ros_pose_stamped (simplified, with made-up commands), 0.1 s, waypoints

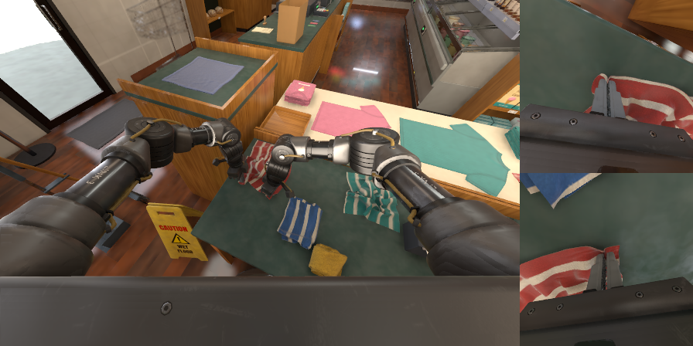R 503 -46 816, 7 10 -99, -81 59 0, 4. L 578 85 815, -3 -12 -99, 97 -25 0, 2. Base. Head 0 54. Camera 122 0 1502, 58 0 -81, 0 -100 0
right_pose: {position: {x: 0.5034, y: -0.0455, z: 0.8158}, orientation: {x: -0.450, y: 0.891, z: 0.028, w: 0.055}}
right_gripper: {position: 0.0041}
left_pose: {position: {x: 0.5776, y: 0.0855, z: 0.8147}, orientation: {x: 0.791, y: 0.609, z: -0.046, w: 0.038}}
left_gripper: {position: 0.0021}
base: {forward: 0.0000, left: 0.0000, turn_left: 0.000}
head: {pan: -0.001, tilt: 0.950}

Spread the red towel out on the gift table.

right_pose: {position: {x: 0.5037, y: -0.0462, z: 0.8134}, orientation: {x: -0.450, y: 0.891, z: 0.029, w: 0.055}}
right_gripper: {position: 0.0049}
left_pose: {position: {x: 0.5783, y: 0.0857, z: 0.8130}, orientation: {x: 0.790, y: 0.610, z: -0.048, w: 0.038}}
left_gripper: {position: 0.0039}
head: {pan: -0.002, tilt: 0.949}
